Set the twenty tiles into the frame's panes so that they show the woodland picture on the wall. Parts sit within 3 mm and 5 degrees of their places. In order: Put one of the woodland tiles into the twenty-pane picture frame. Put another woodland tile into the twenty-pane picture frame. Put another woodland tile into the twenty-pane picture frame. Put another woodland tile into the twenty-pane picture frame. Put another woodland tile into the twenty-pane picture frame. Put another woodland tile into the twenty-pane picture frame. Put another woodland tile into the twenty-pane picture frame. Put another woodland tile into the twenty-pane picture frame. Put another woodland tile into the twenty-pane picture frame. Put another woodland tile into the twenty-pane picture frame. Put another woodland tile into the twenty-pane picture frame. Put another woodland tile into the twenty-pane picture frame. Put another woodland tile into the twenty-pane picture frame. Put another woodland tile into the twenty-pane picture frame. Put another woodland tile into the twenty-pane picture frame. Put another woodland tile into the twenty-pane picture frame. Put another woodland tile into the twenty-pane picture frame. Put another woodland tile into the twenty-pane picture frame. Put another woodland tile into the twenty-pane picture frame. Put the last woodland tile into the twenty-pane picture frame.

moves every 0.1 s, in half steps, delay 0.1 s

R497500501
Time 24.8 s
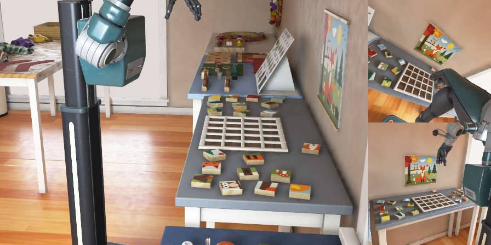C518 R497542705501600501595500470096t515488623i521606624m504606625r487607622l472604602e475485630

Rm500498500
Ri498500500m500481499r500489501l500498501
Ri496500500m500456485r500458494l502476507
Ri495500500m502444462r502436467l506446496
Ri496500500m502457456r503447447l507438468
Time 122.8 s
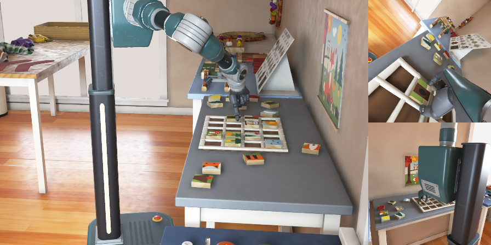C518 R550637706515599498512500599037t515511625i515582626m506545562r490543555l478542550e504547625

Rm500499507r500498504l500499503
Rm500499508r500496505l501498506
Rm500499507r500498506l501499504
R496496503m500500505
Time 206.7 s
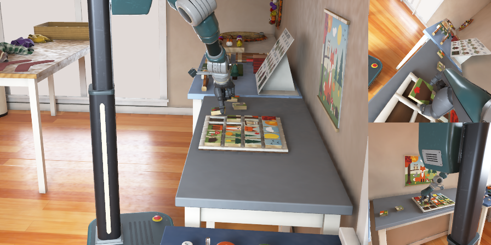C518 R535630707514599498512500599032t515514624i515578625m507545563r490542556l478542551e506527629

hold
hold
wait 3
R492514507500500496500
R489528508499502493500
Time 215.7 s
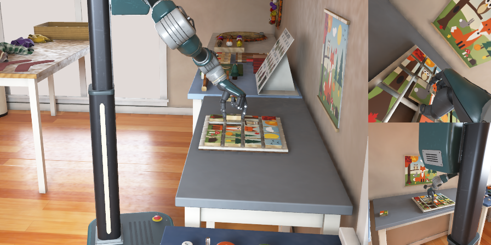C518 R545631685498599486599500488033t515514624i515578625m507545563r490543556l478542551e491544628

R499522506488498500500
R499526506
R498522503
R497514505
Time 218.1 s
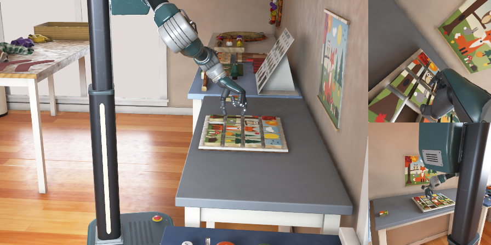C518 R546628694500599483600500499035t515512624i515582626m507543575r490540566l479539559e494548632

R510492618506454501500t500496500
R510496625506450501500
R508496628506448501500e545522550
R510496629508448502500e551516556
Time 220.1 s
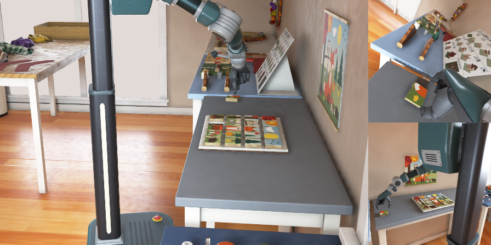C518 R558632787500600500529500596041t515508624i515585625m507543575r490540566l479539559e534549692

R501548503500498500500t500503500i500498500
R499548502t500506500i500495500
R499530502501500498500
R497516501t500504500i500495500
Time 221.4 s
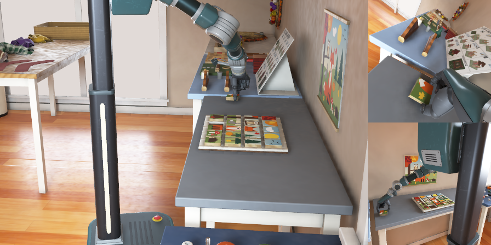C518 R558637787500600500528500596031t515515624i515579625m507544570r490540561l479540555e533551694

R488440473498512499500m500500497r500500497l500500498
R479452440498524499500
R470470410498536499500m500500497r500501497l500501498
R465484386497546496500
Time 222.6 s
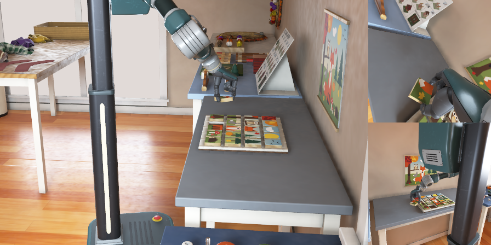C518 R539626721503600492594500535032t515514624i515579625m507545563r490543556l478542551e500553638

R463506374494550499500e445464439
R465512382493548501500
R468518393495544502500
R475520417496534500500
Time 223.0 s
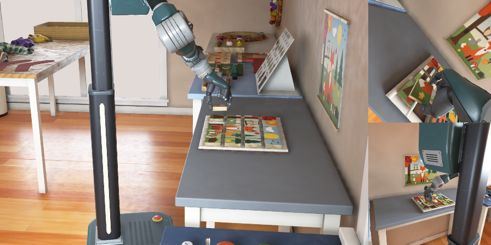C518 R530628693500599487600500497032t515514624i515579625m507545563r490543556l478542551e489546628

R480518441496524500500
R489510471497514501500
R496502491
hold
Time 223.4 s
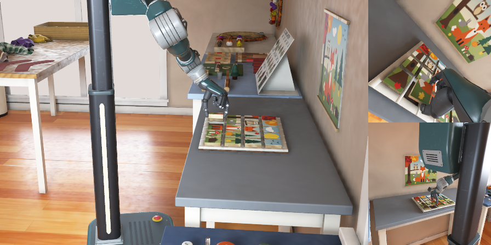C518 R528630687499599486599500489032t515514624i515579625m507545563r490543556l478542551e486544626

hold
hold
R496512503496504500500
R496524503493506501500
R496528503
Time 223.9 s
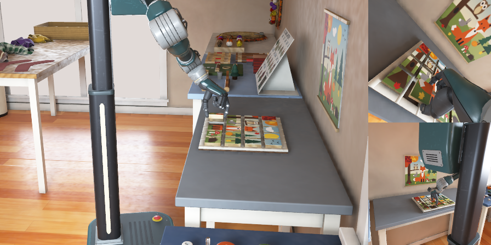C518 R528632687498599485599500487032t515514624i515579625m507545563r490543556l478542551e486547627

R499522502
R498514503
R499504506t500508499i500492499
R498500508t500503500i500497500
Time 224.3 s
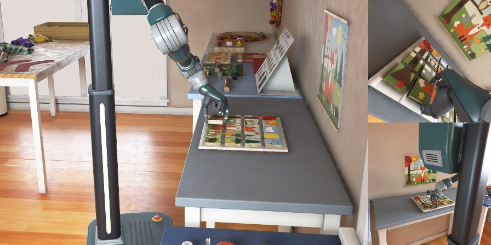C518 R528636687498599483599500486032t515514624i515579625m507545563r490543556l478542551e486549629

R499500506t500499500i500501500
R497500505t500499500i500501500
Rt500498500i500502500
Rt500498500i500502500
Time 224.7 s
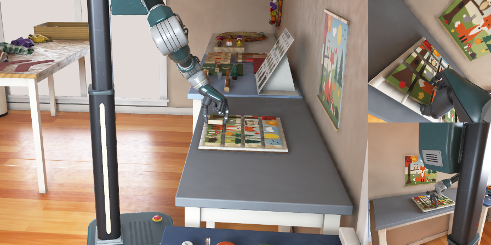C518 R528636688498599483599500486034t515513625i515581625m507545563r490543556l478542551e486550629

Rt500497500i500502500
Rt500498500m500500501
Rm500499504r500499502l500499502
Rl501498502
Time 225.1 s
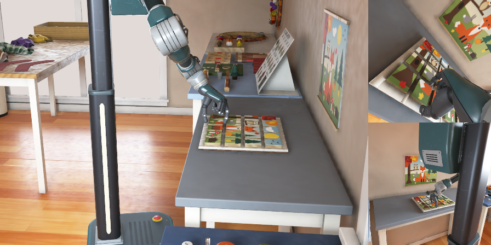C518 R528636688498599483599500486038t515510625i515582625m507544564r490543556l478541551e486550629

hold
R497498501t500503500i500498500m500500508r500498509l501498507
R497494501t500504500i500496500r500498508
R497488501t500508499i500492499m500500503r500499504l500500503
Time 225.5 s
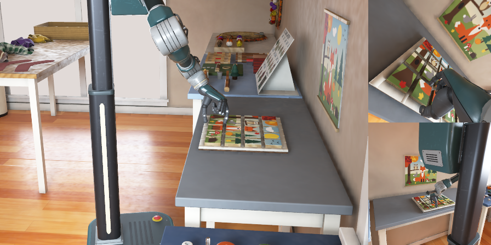C518 R528636688498599483599500486036t515511625i515582625m507543570r490541562l479539556e486550629

R499478502t501510499i501490499m500500497r500500497l501501498e506484494
R499470502t500499500i500502500m500500501r500500501l500500501
R499466502r500500502l500500502
R496462500t499495501i499506501r500500502l500500502
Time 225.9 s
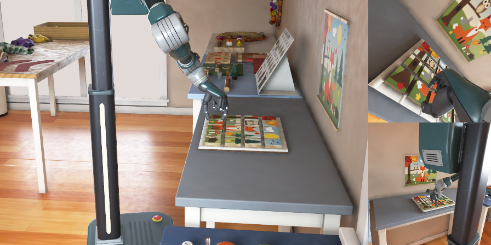C518 R528630688498599483599500486030t515516624i515578625m507543573r490540565l479539559e487547627

R493454492t500493500i500507500r500500501l500500501
R489446478503500499500t500494500i500506500r500500501
R482444458505500498500
R474446440507500499500
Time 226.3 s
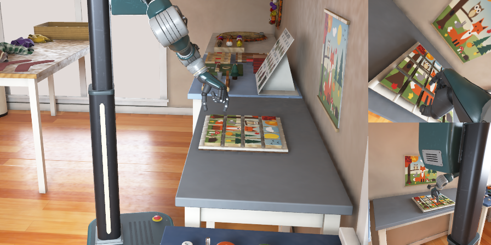C518 R526620683498599485599500486040t515509624i515585625m507543574r490540566l479539560e484536622

R468448427509500500500
R464452420510500499500
R463458418511502497500
R463464418512500500500
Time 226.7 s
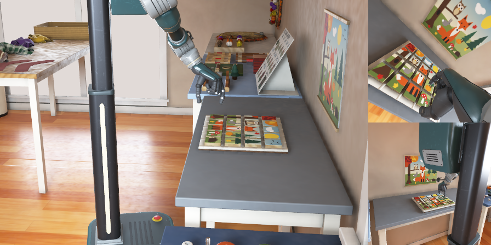C518 R520611669499600491599500486041t515508624i515586625m507543574r490540566l478539560e475509614

R467470424511500501500
R471476433509500500500e462408506
R479484452505500498500e471442507
R486488467504500497500
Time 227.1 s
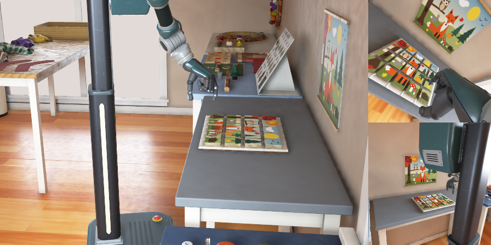C518 R513604653500600499599500486041t515508624i515586625m507543574r490540566l478539560e467489615

R493494484
hold
hold
hold
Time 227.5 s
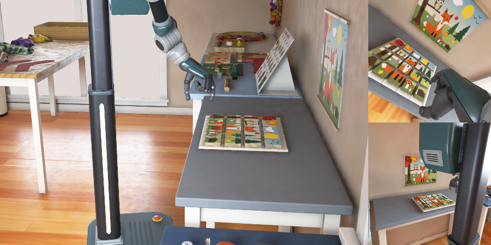C518 R512604651500600500599500486041t515508624i515586625m507543574r490540566l478539560e466487615

hold
R500500504
hold
R501500503
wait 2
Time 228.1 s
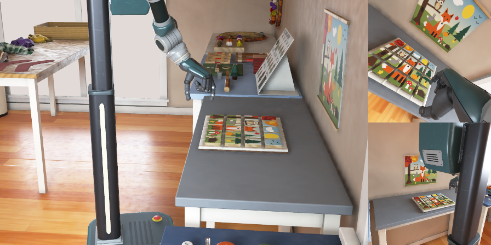C518 R512604651500600500599500486041t515508624i515586625m507543574r490540566l478539560e467487615

hold
hold
hold
hold
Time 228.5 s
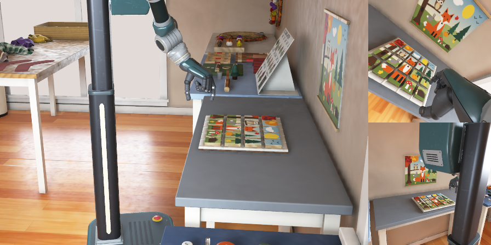C518 R512604651500600500599500486041t515508624i515586625m507543574r490540566l478539560e467487615

hold
hold
hold
hold
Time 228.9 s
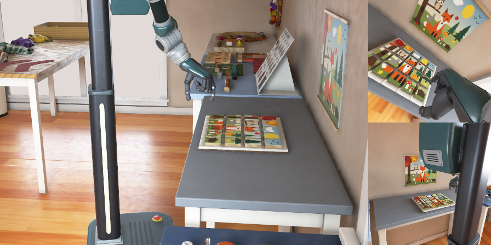C518 R512604651500600500599500486041t515508624i515586625m507543574r490540566l478539560e467487615

done
